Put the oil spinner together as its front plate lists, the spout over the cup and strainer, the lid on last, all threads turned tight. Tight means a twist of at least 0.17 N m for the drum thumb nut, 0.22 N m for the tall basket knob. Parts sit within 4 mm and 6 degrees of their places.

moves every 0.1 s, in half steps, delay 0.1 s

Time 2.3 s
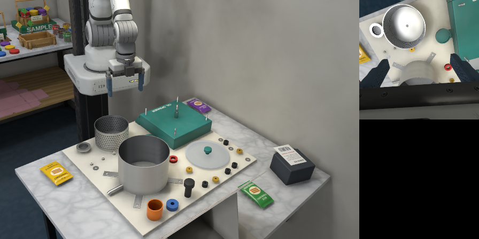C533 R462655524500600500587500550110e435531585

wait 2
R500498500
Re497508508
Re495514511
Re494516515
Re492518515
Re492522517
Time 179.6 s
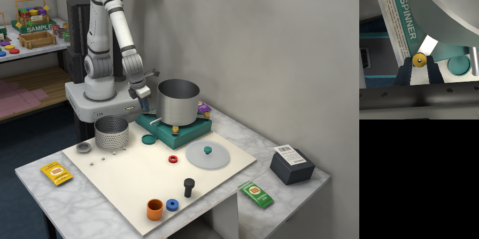C533 R478693559523596515555500416026e427573606

R518500502
R537500514
R540500521
R534500518
R511500509
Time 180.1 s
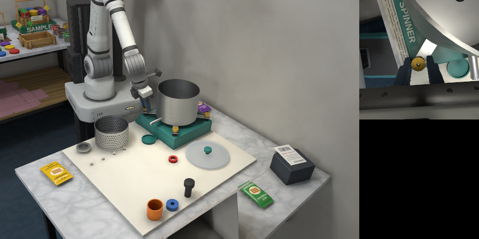C533 R482693561522596516555501417027e428573606

R486500498
R465500488
R460500479
R468500480
R485500486
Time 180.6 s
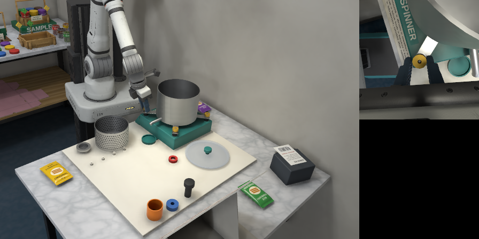C533 R479693560523596515555500416027e427573606

R512498499
R533500512
R540500521
R538500520
R517500512
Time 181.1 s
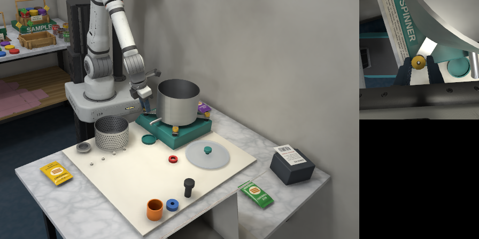C533 R481693561522596515555500417026e428573606

R492500501
R467500490
R458500481
R466500480
R480500486
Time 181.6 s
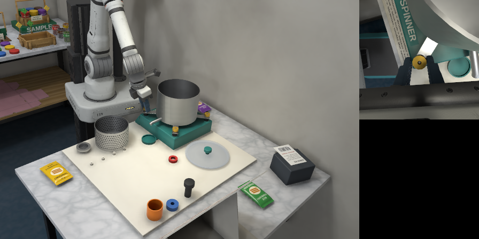C533 R479693560523596515555500416026e427573606

R508500497
R531500508
R540500519
R538500520
R521500512
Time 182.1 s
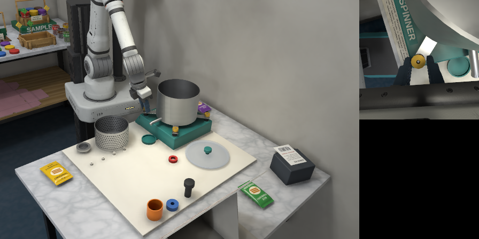C533 R481694560522596516555501417027e428573605

R497500506
R473498493
R460498481
R462500480
R476500483
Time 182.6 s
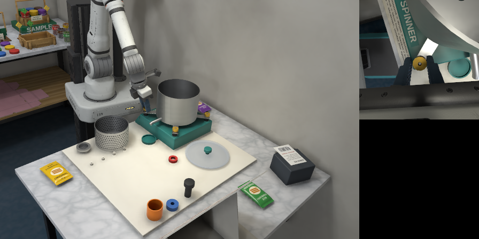C533 R481694561523596515555500416026e427573606

R501500494
R526500505
R538500517
R542500521
R526500517
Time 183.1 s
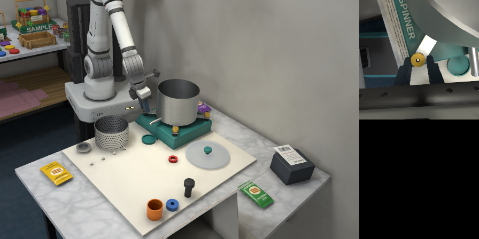C533 R481694560522596516555501417027e428573605

R505500507
R476500495
R462500483
R466500482
R480498484
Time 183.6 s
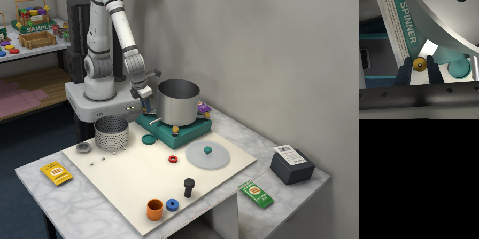C533 R480694560523596515555500416026e427573606

R491498491
hold
hold
hold
hold
R508500501
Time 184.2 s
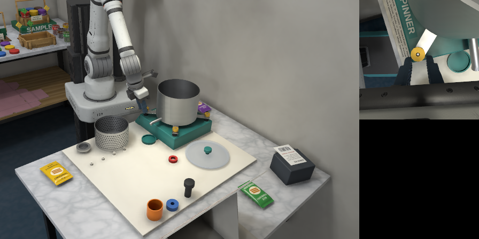C533 R477694558523596515555500416026e427573605

R516502504
R529502513
R538500520
R530500518
R509500511
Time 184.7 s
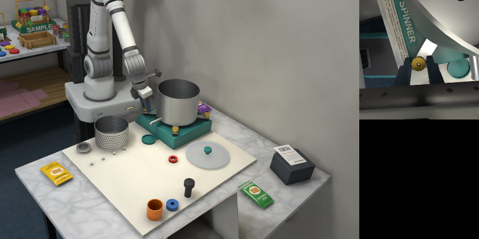C533 R482694561522596516555501417027e429573605

R482500496
R463500486
R460500479
R466500482
R491500491
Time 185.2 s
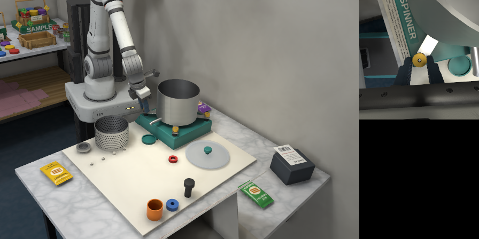C533 R478694559523596515555500416026e427573606

R516500500
R535500512
R540500521
R532500520
R515500512
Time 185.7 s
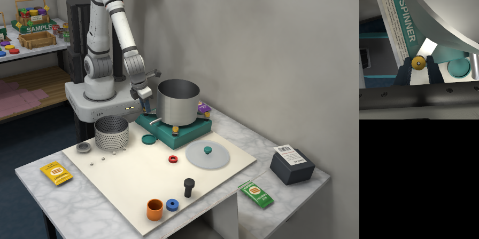C533 R482694561522596515555501417026e429573605

R488498501
R467498490
R460500481
R462500480
R483500486
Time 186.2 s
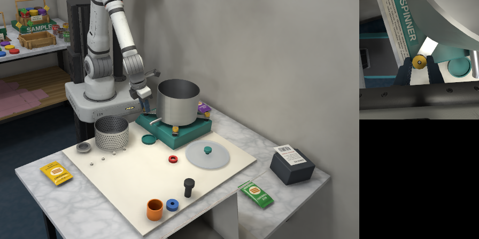C533 R479694560523596515555500416026e427573606

R508500497
R533500510
R540500521
R534500520
R520500514
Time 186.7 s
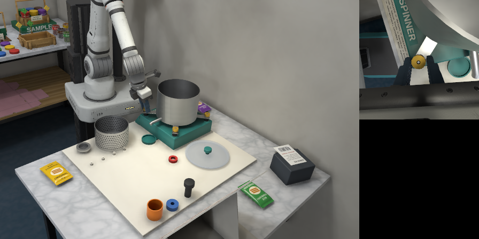C533 R481694561522596515555501417026e428573605

R494500503
R471500493
R460498481
R460498477
R478500485
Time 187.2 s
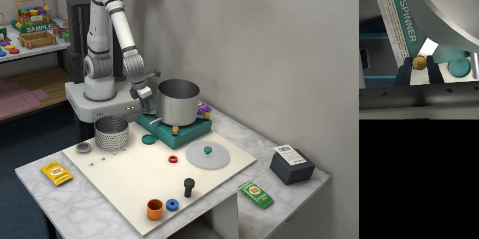C533 R479694560523596515555500416027e427573606

R503500494
R529500507
R540500519
R538500520
R524500517
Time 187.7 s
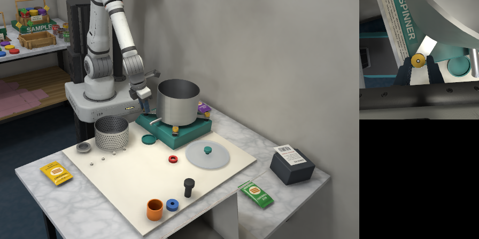C533 R481694560522596516555501417026e428573605

R499500506
R474500495
R462498481
R458498477
R474500485
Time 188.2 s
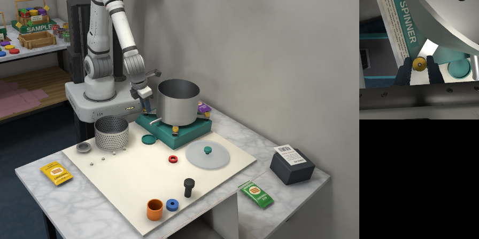C533 R481694561523596515555500416027e427573606

R495500491
R522500503
R538500517
R534500520
R522500517
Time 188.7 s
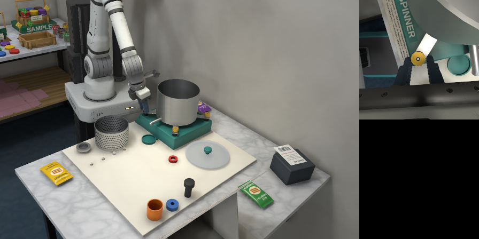C533 R480694560522596515555501417026e428573605

R500500502
R483500490
R483500490
hold
hold
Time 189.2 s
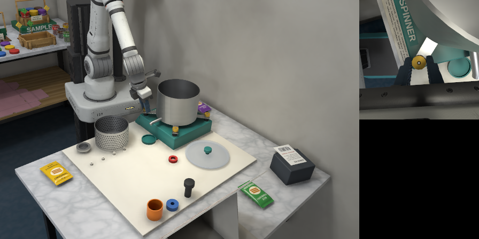C533 R480694560523596515555500416026e428573605

hold
R500500498500500500493
hold
hold
hold
